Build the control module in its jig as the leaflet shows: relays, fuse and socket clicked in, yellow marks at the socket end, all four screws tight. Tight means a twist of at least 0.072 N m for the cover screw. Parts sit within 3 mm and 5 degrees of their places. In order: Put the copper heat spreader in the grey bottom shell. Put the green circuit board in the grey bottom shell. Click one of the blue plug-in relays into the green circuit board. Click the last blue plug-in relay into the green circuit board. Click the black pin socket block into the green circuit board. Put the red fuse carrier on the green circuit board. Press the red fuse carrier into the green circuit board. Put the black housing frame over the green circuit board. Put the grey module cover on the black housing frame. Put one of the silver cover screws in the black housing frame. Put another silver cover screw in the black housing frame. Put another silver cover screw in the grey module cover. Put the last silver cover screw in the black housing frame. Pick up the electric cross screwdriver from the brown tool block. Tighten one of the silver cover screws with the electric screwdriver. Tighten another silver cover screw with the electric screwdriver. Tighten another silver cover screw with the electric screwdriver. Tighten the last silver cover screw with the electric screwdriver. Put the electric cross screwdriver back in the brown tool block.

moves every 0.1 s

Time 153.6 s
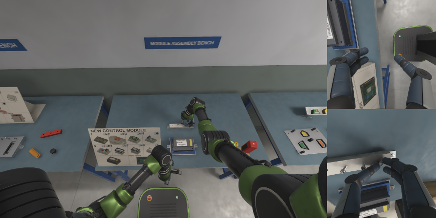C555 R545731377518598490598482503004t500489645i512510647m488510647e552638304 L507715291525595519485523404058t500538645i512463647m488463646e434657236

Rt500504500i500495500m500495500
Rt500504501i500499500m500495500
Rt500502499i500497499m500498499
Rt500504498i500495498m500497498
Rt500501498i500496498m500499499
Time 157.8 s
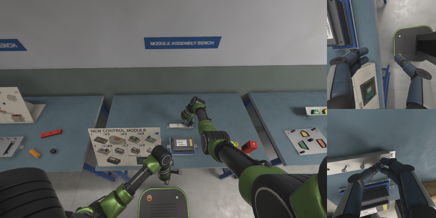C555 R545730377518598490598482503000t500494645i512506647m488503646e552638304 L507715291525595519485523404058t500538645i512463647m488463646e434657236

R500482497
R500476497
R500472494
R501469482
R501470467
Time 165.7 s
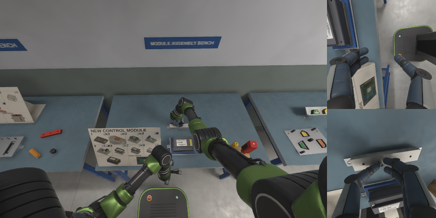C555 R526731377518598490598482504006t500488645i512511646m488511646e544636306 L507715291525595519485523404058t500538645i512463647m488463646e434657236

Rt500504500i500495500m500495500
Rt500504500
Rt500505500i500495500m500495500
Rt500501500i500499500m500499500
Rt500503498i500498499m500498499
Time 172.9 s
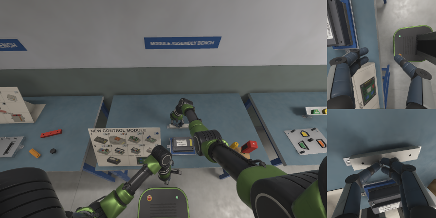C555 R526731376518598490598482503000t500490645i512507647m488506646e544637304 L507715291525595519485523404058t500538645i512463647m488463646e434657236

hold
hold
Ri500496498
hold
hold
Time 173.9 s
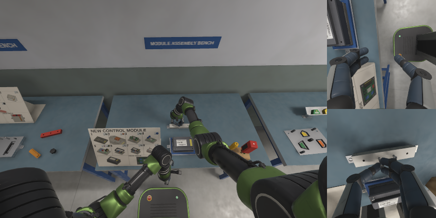C555 R526727376518598491598482503000t500492644i512506646m488505646e544639302 L507715291525595519485523404058t500538645i512463647m488463646e434657236

R500468496
R498460486
R496455474
R493462458
R491473445
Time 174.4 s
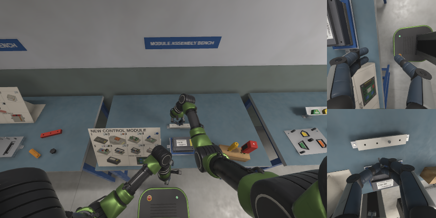C555 R524711368518598491598482503000t500492644i512506646m488505646e545646290 L507715291525595519485523404058t500538645i512463647m488463646e434657236

R489486437
R489494434
R488499433
R489502434498500500500
R489506435
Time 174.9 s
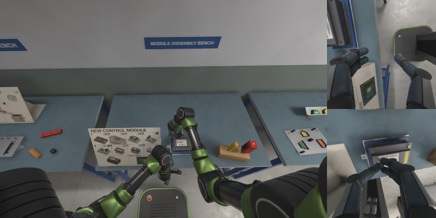C555 R520709342518598491598482503000t500492644i512506646m488505646e548655266 L507715291525595519485523404058t500538645i512463647m488463646e434657237

R490512440
R492519455
R495523472
R498518487500500500500
R500511494
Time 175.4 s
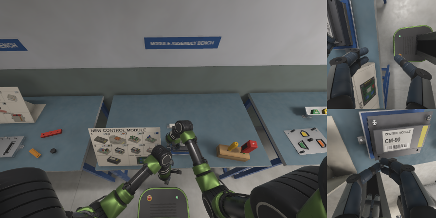C555 R517716328518598490598482503000t500492644i512506646m488505646e551658252 L507715291525595519485523404058t500538645i512463647m488463646e434657237

hold
hold
hold
hold
hold
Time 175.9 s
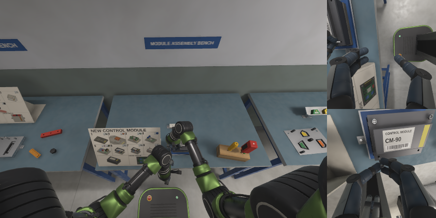C555 R517717327518598490598482503000t500492644i512506646m488505646e551658251 L507715291525595519485523404058t500538645i512463647m488463646e434657237

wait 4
R499500500
hold
hold
hold
R500499500
R500499500501500500500
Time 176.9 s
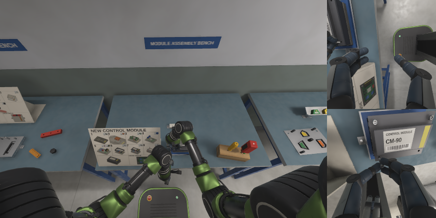C555 R517717328518598490598482503000t500492644i512506646m488505646e551657252 L507715291525595519485523404058t500538645i512463647m488463646e434657237

hold
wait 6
R500500499
R500501499501500500500
R500501498
R501501498501500499500
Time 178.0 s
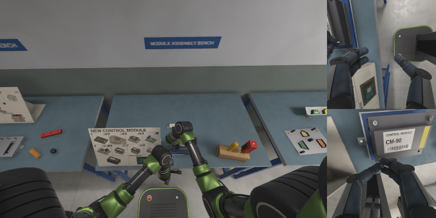C555 R517718328518598491598482503000t500492644i512506646m488505646e551658251 L507715291525595519485523404058t500538645i512463647m488463646e434657237

R501502498501500499500t500502500i500495498
R500504498
R500505499
R500506499
R500505499
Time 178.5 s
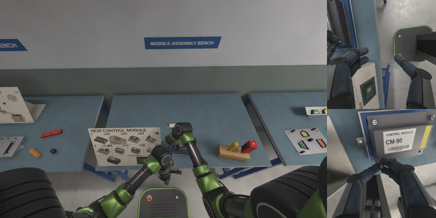C555 R517719328519598492598481503000t500492645i512505646m488505646e551658251 L507715291525595519485523404058t500538645i512463647m488463646e434657237

hold
Rt500503499i500498500m500499500
hold
hold
Rt500503499i500498500m500498499
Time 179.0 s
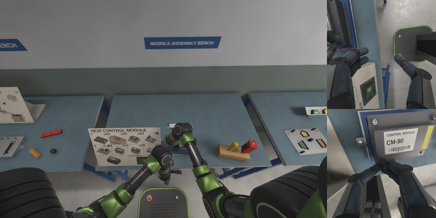C555 R517720327519598492598481503000t500494644i512502645m488505646e551658251 L507715291525595519485523404058t500538645i512463647m488463646e434657237

R500499499
R500495499
R500491499499500501500
R499491500494500503500
R499494501488501505500
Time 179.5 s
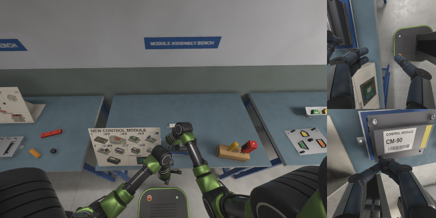C555 R517718327518598490598482503000t500495644i512502646m488505646e551658251 L507715291525595519485523404058t500538645i512463647m488463646e434657237

R498497502484502506500
R498498502482502507500
R498498502482502508500
R499498502482502508500i500498499
R499498502482502508500
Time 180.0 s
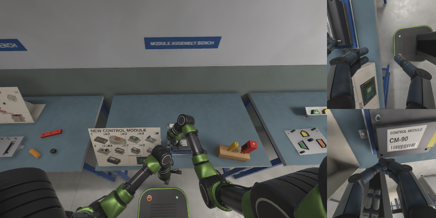C555 R516718328509595469600492504000t500495644i512502646m488505646e549656263 L507715291525595519485523404058t500538645i512463647m488463646e434657237

R499499501484501507500t500501500i500499499m500499500
R499499500494501505500
R499500499506500503500
R499500498515500501500
R500500497518500501500
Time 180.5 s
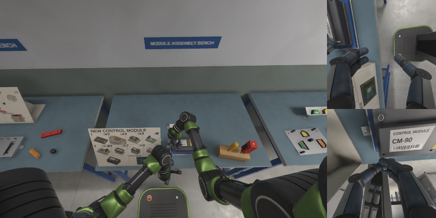C555 R515717328501592461600500503000t500495645i512502646m488505646e549656265 L507715291525595519485523404058t500538645i512463647m488463646e434657236

R500500498514500500500
hold
Rt500501499i500499499
hold
hold
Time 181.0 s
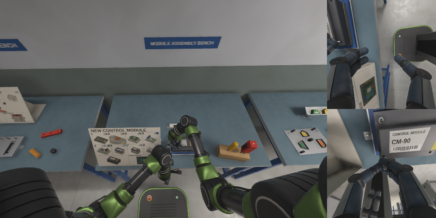C555 R515718328501596473600500503000t500495644i512503646m488505646e550657260 L507715291525595519485523404058t500538645i512463647m488463646e434657237

Ri500499500
hold
hold
hold
hold
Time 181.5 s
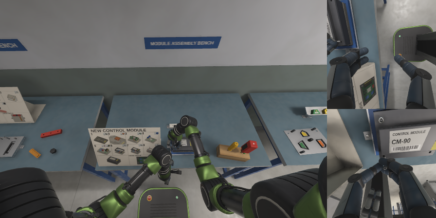C555 R515718328501596473600500503000t500495644i512503646m488505646e550657260 L507715291525595519485523404058t500538645i512463647m488463646e434657237

hold
hold
R500500499
R501500499499500501500
R501501499
R501502500
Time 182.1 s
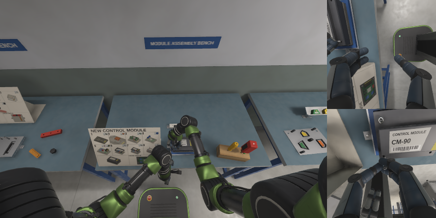C555 R516718328500596472600500503000t500495644i512503646m488505646e550657260 L507715291525595519485523404058t500538645i512463647m488463646e434657237

R500503500500501500500
R500504500
R500505499
Ri500500499
hold
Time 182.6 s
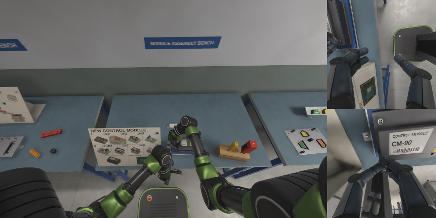C555 R516720328500596472600501502000t500495644i512503646m488505646e550657260 L507715291525595519485523404058t500538645i512463647m488463646e434657237

Rt500501500
Rt500502499i500498500m500497499
hold
hold
Rt500501500i500499500m500499500
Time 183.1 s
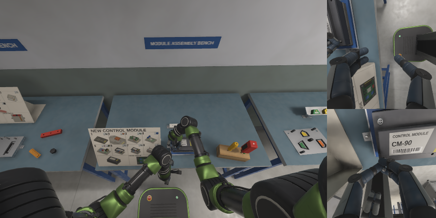C555 R516720328500596472600501502000t500495644i512502646m488504646e550657260 L507715291525595519485523404058t500538645i512463647m488463646e434657237

hold
hold
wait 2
R500495499
R500492499498500500500
R499491499493500500500
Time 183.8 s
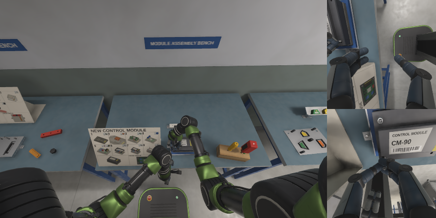C555 R516718328500596471600501502000t500495645i512502646m488505646e550657260 L507715291525595519485523404058t500538645i512463647m488463646e434657237

R499494499488499499500
R499496499484499499500
R500497499484499499500
R500498499494500500500
R500499498505500500500
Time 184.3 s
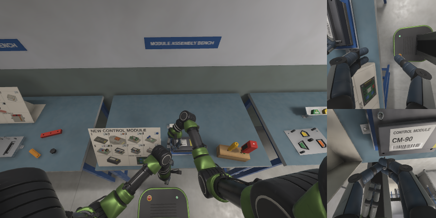C555 R516717328501590456600500503000t500495645i512502646m488505646e548655269 L507715291525595519485523404058t500538645i512463647m488463646e434657236

R500500497515500500500
R500501497518500500500
R500500498514500500500
hold
hold
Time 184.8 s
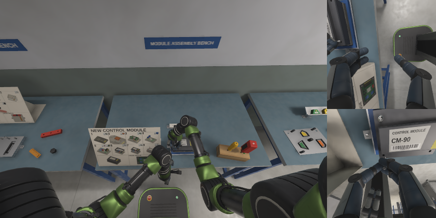C555 R516717328501596473600500503000t500495645i512502646m488505646e550657260 L507715291525595519485523404058t500538645i512463647m488463646e434657237

hold
hold
hold
Rt500502499
R500500498
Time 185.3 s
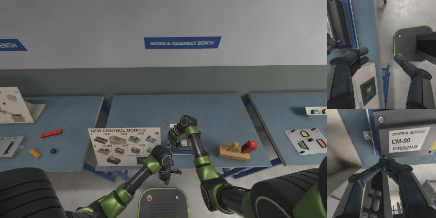C555 R516717328501596473600500503000t500495645i512502646m488505646e550657259 L507715291525595519485523404058t500538645i512463647m488463646e434657237

Rm500498499
R500500499
hold
hold
Ri500498499
R500500500t500503499
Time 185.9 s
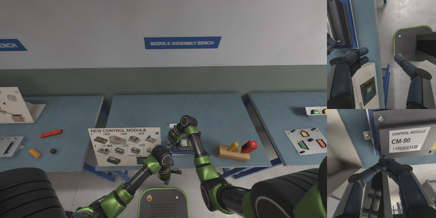C555 R516718328501596473600500503000t500495645i512502646m488504646e550657259 L507715291525595519485523404058t500538645i512463647m488463646e434657237

R500501501
hold
R500502501
R500503501500500501500m500498499
R500504500
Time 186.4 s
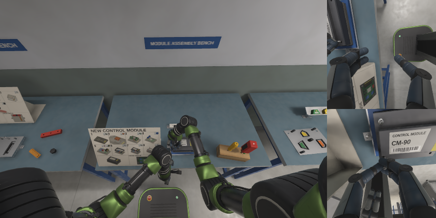C555 R516718329501596472600500503000t500495645i512502646m488504646e550657260 L507715291525595519485523404058t500538645i512463647m488463646e434657237

R500505499
R500504499
hold
hold
hold
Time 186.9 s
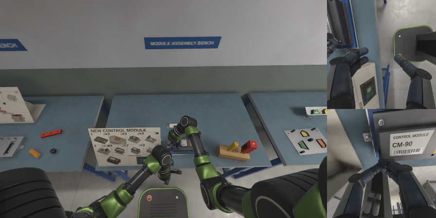C555 R516720329500596472600501503000t500496644i512501646m488505646e550657260 L507715291525595519485523404058t500538645i512463647m488463646e434657237

hold
hold
hold
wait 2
R500499499503500500500
R500499498508500500500
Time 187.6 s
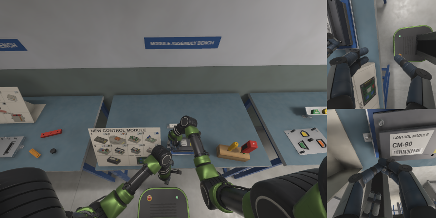C555 R516720329500596473600501503000t500496644i512501646m488505646e550657260 L507715291525595519485523404058t500538645i512463647m488463646e434657237

R500499497512500500500
R500499496515500500500
R500499497516500500500
R500500497517500500500
R500501498514501500500
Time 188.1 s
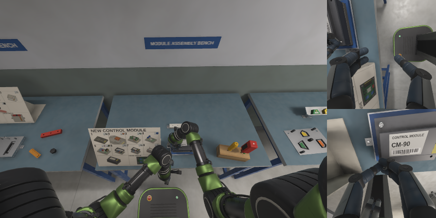C555 R516720329500600492600500503000t500496644i512502646m488505646e552658249 L507715291525595519485523404058t500538645i512463647m488463646e434657237

R500502498
R500502499504500500500
R500502499
hold
hold
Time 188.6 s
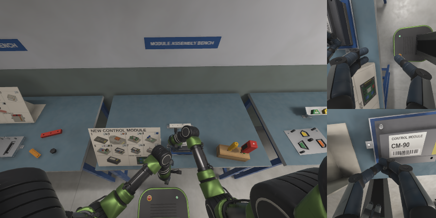C555 R516721329500600500600500502000t500496644i512502646m488505646e553658245 L507715291525595519485523404058t500538645i512463647m488463646e434657237

hold
hold
hold
R500500498
hold
